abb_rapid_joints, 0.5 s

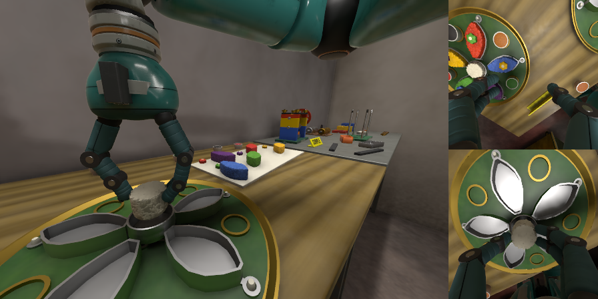R joints 113 37 -73 113 -88 91 18, 382 23 75, 0 0 -100, -13 -99 0, 37, tips 0 -28 145, 12 26 146, -12 27 146. L joints 110 122 -72 139 -68 87 -73, 306 362 152, 0 1 -100, -43 -90 -1, 80, tips 0 49 146, 12 -48 147, -12 -48 147. Torso joints 390. Base. Camera 186 -25 167, 94 -26 -23, -26 -96 0
T_ROB_R: MoveAbsJ [113.1,36.9,-72.8,112.8,-87.9,90.7,18.0], vmax, fine, tool0;
T_ROB_R: g_MoveTo 37.3;
T_ROB_R: Set_thumb [0.0,-27.7,145.3];
T_ROB_R: Set_index [11.5,26.5,146.3];
T_ROB_R: Set_middle [-11.5,27.0,146.5];
T_ROB_L: MoveAbsJ [109.7,122.4,-72.3,139.5,-68.2,87.1,-72.6], vmax, fine, tool0;
T_ROB_L: g_MoveTo 79.7;
T_ROB_L: Set_thumb [0.0,49.1,145.6];
T_ROB_L: Set_index [11.5,-47.7,146.7];
T_ROB_L: Set_middle [-11.5,-47.7,146.7];
Set_torso [390.5];
Set_base [0.0,0.0,0.0];

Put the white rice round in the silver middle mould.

T_ROB_R: MoveAbsJ [111.8,36.4,-73.9,112.4,-89.6,89.7,18.3], vmax, fine, tool0;
T_ROB_R: g_MoveTo 22.3;
T_ROB_R: Set_thumb [0.0,-23.9,143.8];
T_ROB_R: Set_index [11.5,24.5,146.1];
T_ROB_R: Set_middle [-11.5,25.0,145.8];
T_ROB_L: g_MoveTo 80.0;
T_ROB_L: Set_thumb [0.0,49.4,145.5];
T_ROB_L: Set_index [11.5,-47.6,146.7];
T_ROB_L: Set_middle [-11.5,-47.6,146.7];
